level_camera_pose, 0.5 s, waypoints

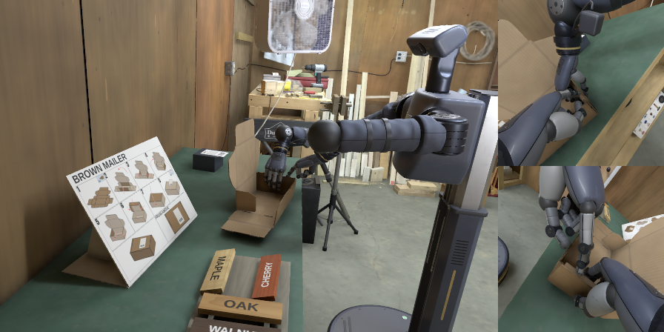R 150 547 1408, 0 100 0, -28 0 -96, 6, tips 12 37 123, 21 58 125, 4 58 124, -13 57 122, -28 57 109. L 243 501 1344, -3 100 5, 88 5 -48, 0, tips 33 -78 95, 32 -122 116, 5 -40 64, -10 -37 59, -22 -37 55. Base. Camera 579, 2 31 95, 100 -6 0
R538637602500600500472500404006t500500500i500500500m500500500r500500500l500500500 L561625586497600505588505452000t500500500i500500500m500500500r500500500l500500500 B500500500

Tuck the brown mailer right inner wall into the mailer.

R537637602500600500472500404001t503506499i500496498m500499499r500499500l499500500 L561632584506600496588493454000i494532511
